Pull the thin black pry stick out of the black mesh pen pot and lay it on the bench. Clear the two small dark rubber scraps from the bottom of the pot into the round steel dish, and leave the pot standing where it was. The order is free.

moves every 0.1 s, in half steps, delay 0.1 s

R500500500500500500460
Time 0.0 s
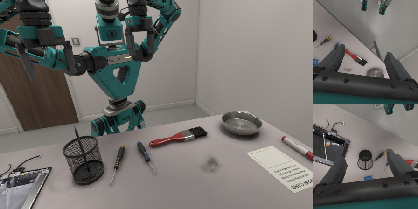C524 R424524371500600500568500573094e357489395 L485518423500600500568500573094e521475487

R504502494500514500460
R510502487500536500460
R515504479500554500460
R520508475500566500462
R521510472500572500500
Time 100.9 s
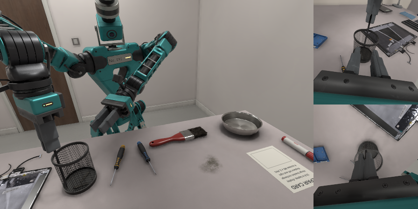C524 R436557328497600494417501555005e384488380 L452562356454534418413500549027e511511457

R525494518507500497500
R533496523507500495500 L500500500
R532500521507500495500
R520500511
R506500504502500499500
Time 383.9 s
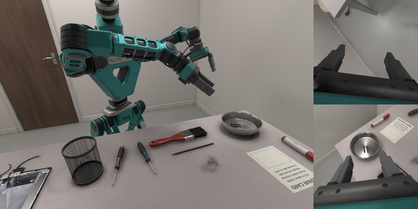C524 R548551396574564478471500404072e441501381 L564555471528593478426536557093e545505557

hold
hold
hold
hold
hold
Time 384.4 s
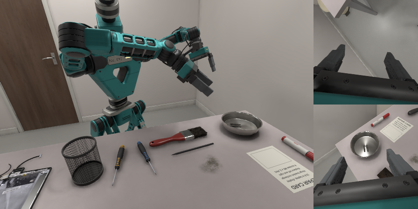C524 R548550396573565478471500404094e441501382 L564555471528593478426536557093e545505557

hold
hold
hold
hold
hold
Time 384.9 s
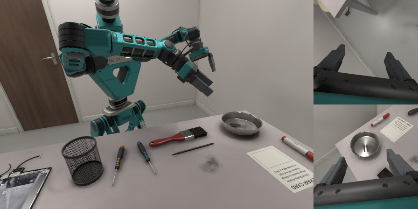C524 R548550396573565478471500404094e441501382 L564555471528593478426536557093e545505557

done
